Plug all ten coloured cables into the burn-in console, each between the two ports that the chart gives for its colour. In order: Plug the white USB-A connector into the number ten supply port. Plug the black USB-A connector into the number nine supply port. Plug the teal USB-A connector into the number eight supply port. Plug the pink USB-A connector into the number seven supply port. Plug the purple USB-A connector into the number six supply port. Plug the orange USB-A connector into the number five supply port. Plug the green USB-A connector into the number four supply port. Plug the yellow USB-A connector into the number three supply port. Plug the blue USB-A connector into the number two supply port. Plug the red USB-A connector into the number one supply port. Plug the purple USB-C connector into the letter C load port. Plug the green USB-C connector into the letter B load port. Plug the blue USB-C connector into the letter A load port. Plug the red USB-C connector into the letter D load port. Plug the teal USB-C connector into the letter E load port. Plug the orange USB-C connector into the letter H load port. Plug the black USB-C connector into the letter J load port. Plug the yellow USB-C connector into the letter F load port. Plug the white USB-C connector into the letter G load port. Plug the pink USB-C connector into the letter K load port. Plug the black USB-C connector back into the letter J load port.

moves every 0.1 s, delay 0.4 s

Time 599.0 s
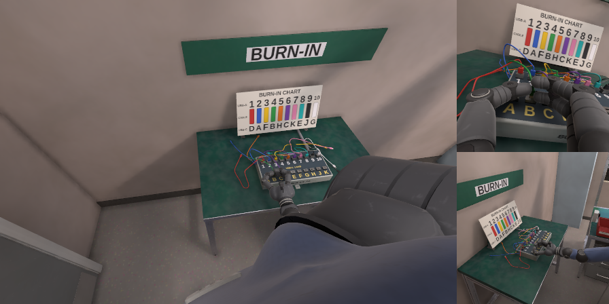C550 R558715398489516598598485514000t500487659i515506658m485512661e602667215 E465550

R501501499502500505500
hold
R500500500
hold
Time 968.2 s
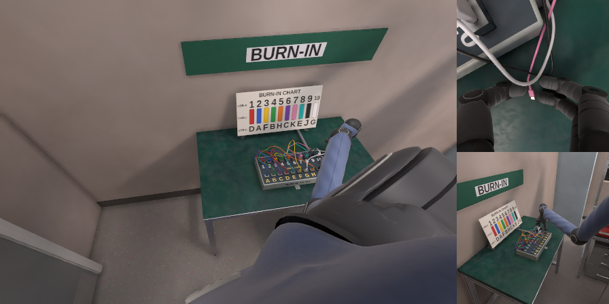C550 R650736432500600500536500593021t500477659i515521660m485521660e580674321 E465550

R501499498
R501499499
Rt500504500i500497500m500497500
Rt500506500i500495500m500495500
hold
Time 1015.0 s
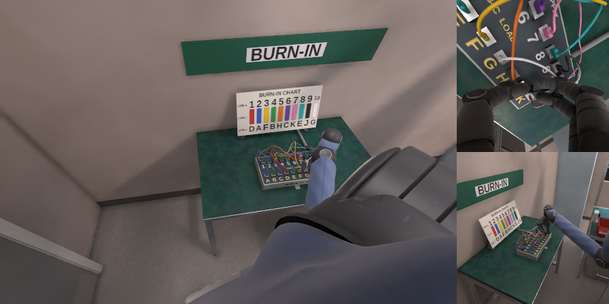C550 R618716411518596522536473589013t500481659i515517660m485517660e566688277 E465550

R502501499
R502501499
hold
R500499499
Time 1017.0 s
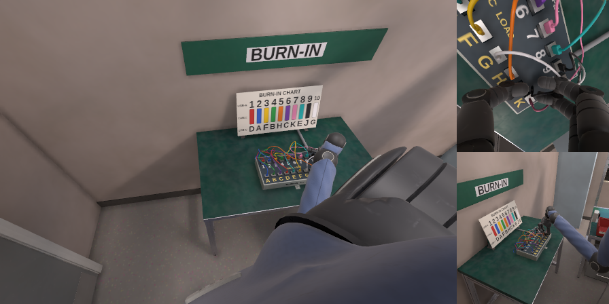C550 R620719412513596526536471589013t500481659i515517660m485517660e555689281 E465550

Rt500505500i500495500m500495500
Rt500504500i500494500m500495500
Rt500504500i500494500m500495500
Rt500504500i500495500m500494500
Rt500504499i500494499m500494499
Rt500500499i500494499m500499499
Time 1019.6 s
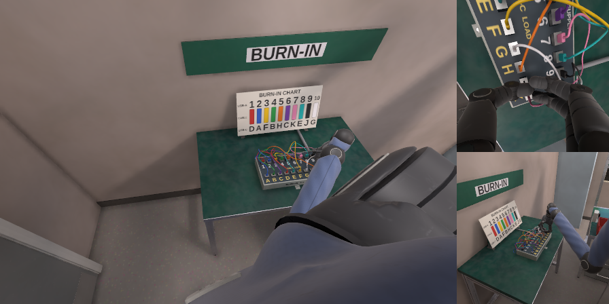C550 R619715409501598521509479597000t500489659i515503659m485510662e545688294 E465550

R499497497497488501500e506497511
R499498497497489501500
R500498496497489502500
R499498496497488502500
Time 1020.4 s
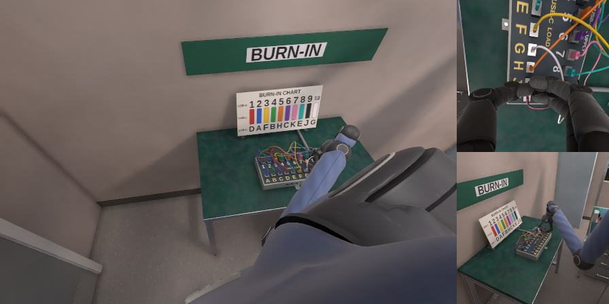C550 R619715407490599511475486596000t500489659i515503659m485510662e543685304 E465550

R499499498500499500500
hold
hold
hold
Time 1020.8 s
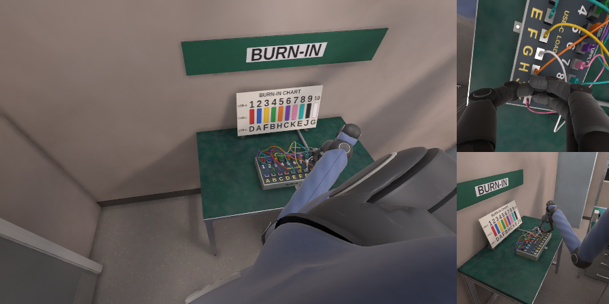C550 R618715405487599506465489593000t500489659i515503659m485510662e544685305 E465550

R501499498501498501500
R502499498501495502500
R502499498501495502500
R501499499500496501500
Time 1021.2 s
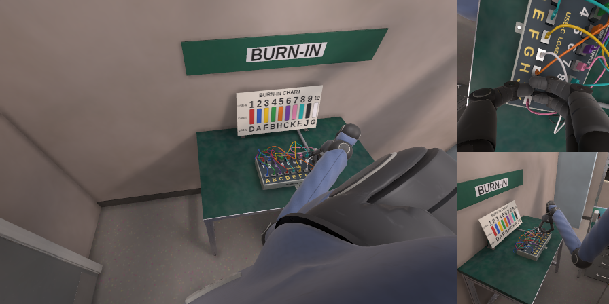C550 R618715405487599506464489593000t500489659i515503659m485510662e544685305 E465550

R500500499
R500499499500499500500
R500499498
R499499499
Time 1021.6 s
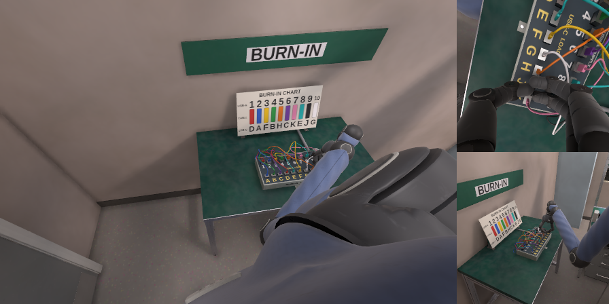C550 R618716405484598506459487590000t500489659i515503659m485510662e542684308 E465550

R499500499
hold
R500499499500500499500
R500499499
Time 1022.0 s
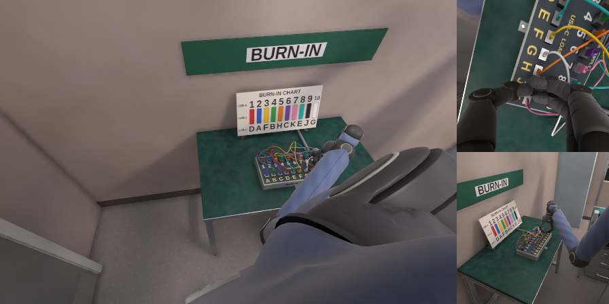C550 R618716405484598506458487590000t500489659i515503659m485510662e542684308 E465550

R500500498501500499500
R499500498501500499500
hold
hold
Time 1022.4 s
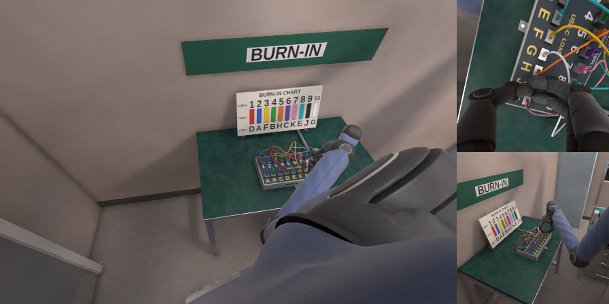C550 R618717405485599506458488590000t500490659i515503659m485510662e543684307 E465550

hold
hold
R500498499
R501498499
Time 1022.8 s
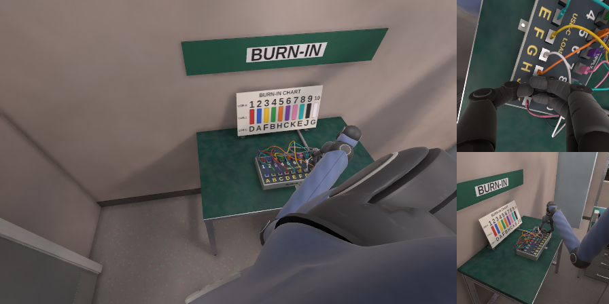C550 R618717405485599507458488590000t500490659i515503659m485510662e542685306 E465550

hold
hold
hold
Rt500509495i500496498m500490495
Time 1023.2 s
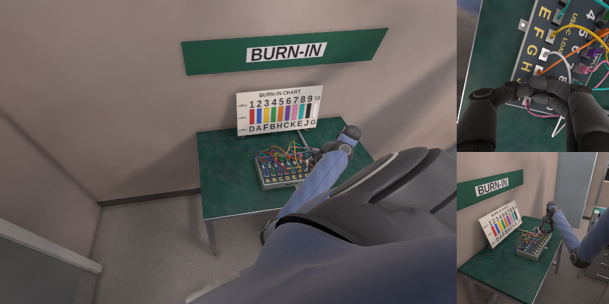C550 R618717405485599507458488590000t500490659i515503659m485510662e542685306 E465550

Rt500509494m500490494
R500499498
R499499498m500489494
R499499498
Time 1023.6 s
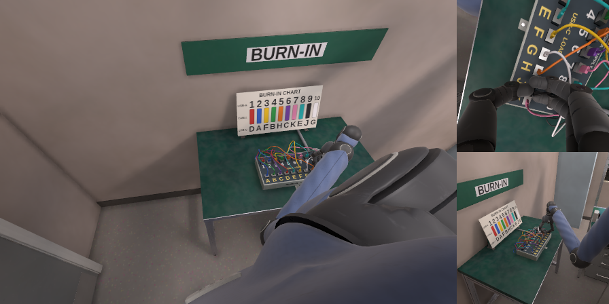C550 R619717405485599507458488590000t500490659i515503659m485510662e543685306 E465550

hold
R500500498
hold
R500500499
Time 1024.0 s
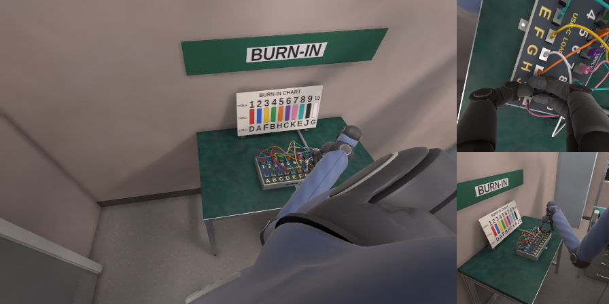C550 R618717405485599507458488590000t500490659i515502658m485510662e542685306 E465550

hold
R500501498
hold
hold
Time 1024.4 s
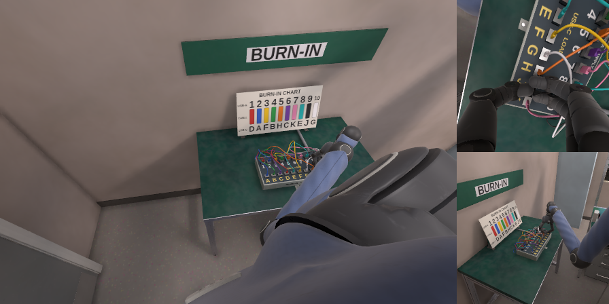C550 R619717405486599507458488590000t500490659i515502658m485510662e542685306 E465550

R500502499
hold
R499502498
hold
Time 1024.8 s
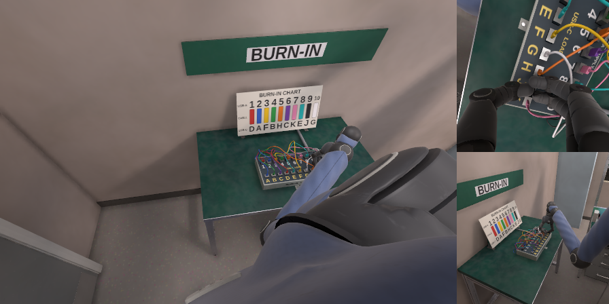C550 R619718405486599507458488590000t500490659i515502658m485510662e542685306 E465550

hold
hold
hold
R499503499
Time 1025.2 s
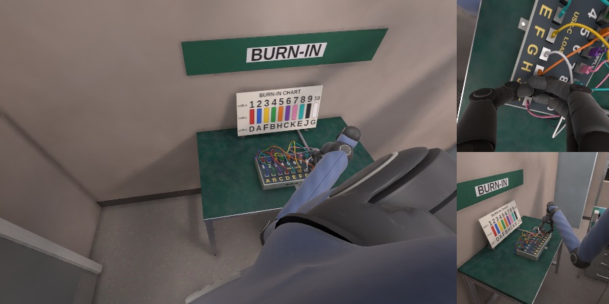C550 R619718405486599507458488590000t500491658i515502658m485511662e542685306 E465550

hold
R499503498
R499504498
hold
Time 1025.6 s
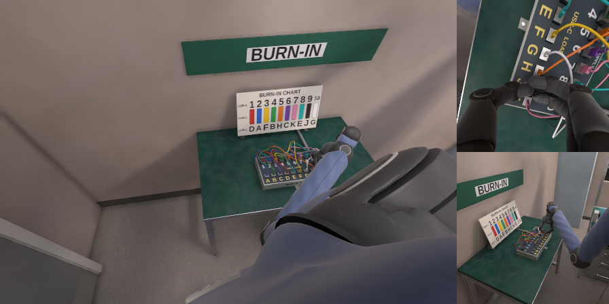C550 R619718405486599507458488590000t500491658i515502658m485511662e543685306 E465550

R499504498
hold
R499504498
hold
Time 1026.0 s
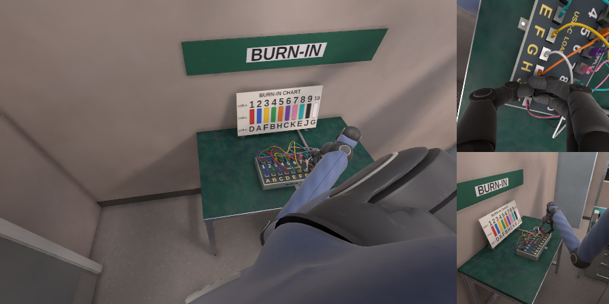C550 R619718406486599507458487590000t500491658i515502658m485511662e543685306 E465550

hold
hold
hold
Rt500512493i500494496m500485492
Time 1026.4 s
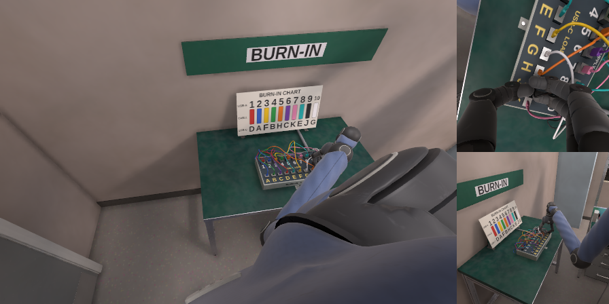C550 R619719405486599507458488590000t500491658i515502658m485511662e542685306 E465550

Rt500513492i500493496m500484492
hold
hold
R499503499i500494496
Rm500484491
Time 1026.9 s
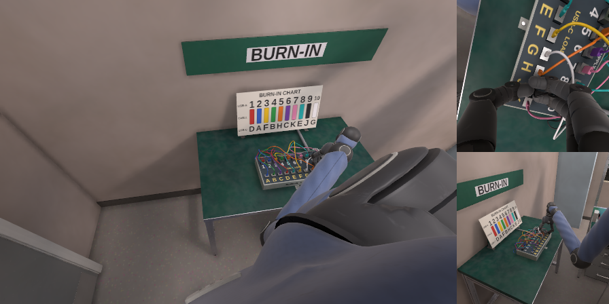C550 R619719405486599507458488590000t500491658i515501658m485511662e542685306 E465550

hold
R499504499
hold
hold
R499505498
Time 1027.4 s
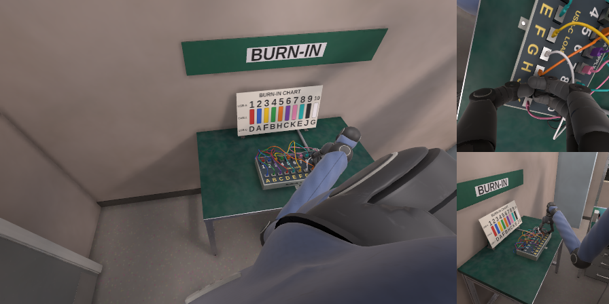C550 R619719405486599507458488590000t500491658i515501658m485511662e543685306 E465550

hold
hold
hold
hold
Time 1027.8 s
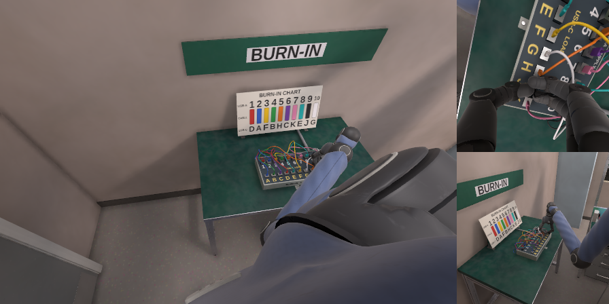C550 R619719406486599507458488590000t500491658i515501658m485511662e543685306 E465550

R498504499
hold
R498505499
hold
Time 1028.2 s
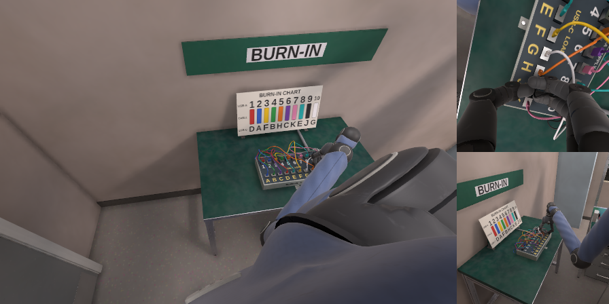C550 R619719406486599507458487590000t500491658i515501657m485511661e543685306 E465550

R497505498
hold
hold
R499504499
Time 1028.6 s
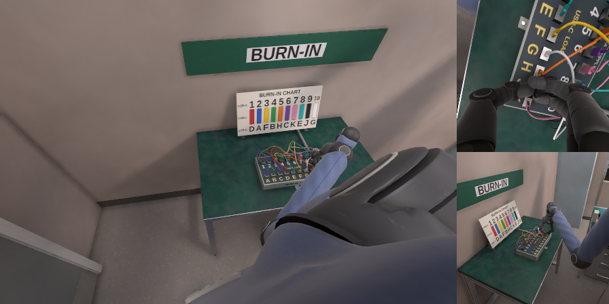C550 R619719406486599507458488590000t500491658i515501657m485511661e543685306 E465550

hold
hold
R500502499
R500501499
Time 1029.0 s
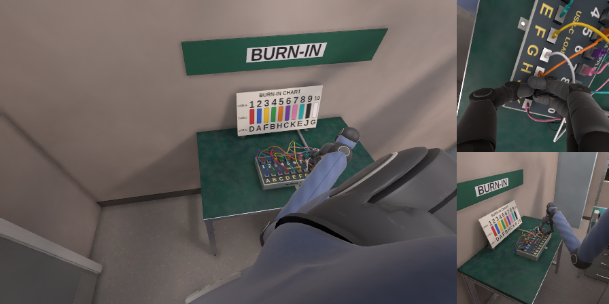C550 R618719405486599507458488590000t500491658i515501657m485511661e542685306 E465550

R500500499
R501499499
hold
R501499499t500514491
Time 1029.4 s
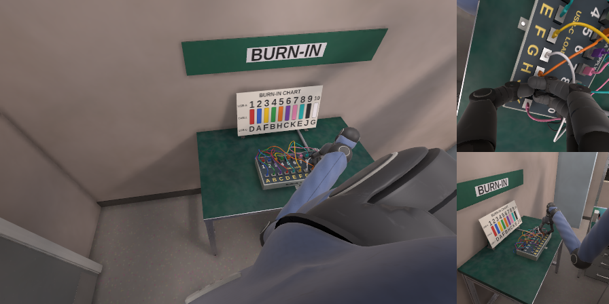C550 R618719405486599507458488590000t500491658i515501657m485511661e542685306 E465550

Rt500508494i500499498m500489493
Rt500498498i500509501m500499496
Rt500490501i500515502m500506498
Rt500489502i500515503m500508499
Rt500491501m500508500
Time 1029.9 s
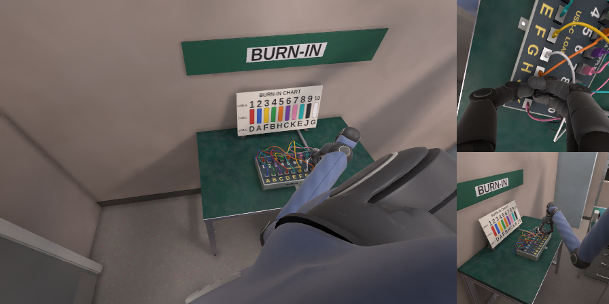C550 R618719405485599507458488590000t500491658i515501657m485511662e542685306 E465550

Rt500497500i500507502m500504501
Ri500506501m500501500
Ri500505501
Rm500499500
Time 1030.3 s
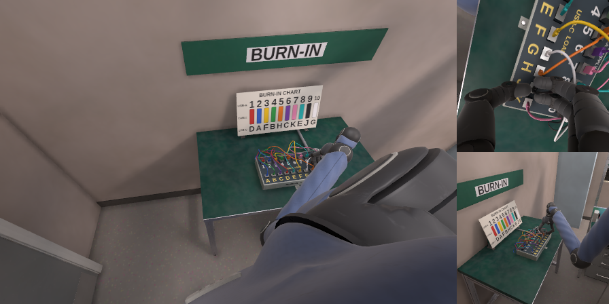C550 R619719405485599507458488590011t500482659i515514659m485517660e542685306 E465550

Ri500499500
Ri500498500
Ri500497500
R500498499500501499500
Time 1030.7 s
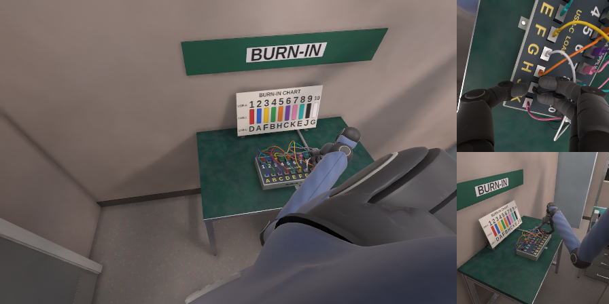C550 R619719405485599507458488590017t500480659i515521660m485519660e542685306 E465550

R499498500498507499500
R499498501497513499500
R500497501497517498500
R499496501499518498500
R499495500500519498500
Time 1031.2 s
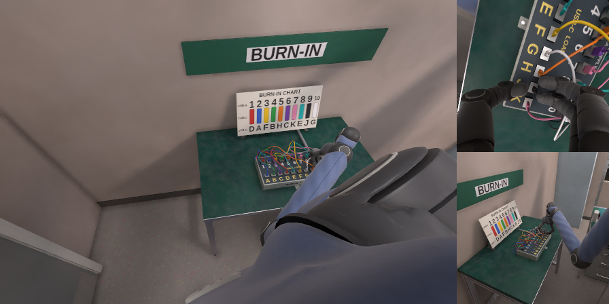C550 R618719405487599506461489592015t500480659i515518660m485518660e544685305 E465550

R499495500500519498500
R499495499499518497500
R499495499498516497500
R499495500498515497500
